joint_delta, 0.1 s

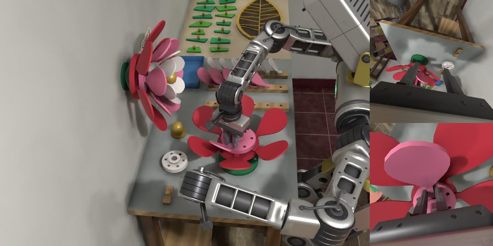R joints 108 -13 -101 67 112 -84 8, 408 136 130, 0 0 -100, 93 -37 0, 19. L joints 132 77 -121 81 -49 93 104, 420 400 215, 8 -56 -83, 99 13 0, 60. Torso joints 308. Base. Camera 209 1012 1086, 27 -67 -69, -95 -28 -10

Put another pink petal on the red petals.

R522499516487516477498500 B500500500
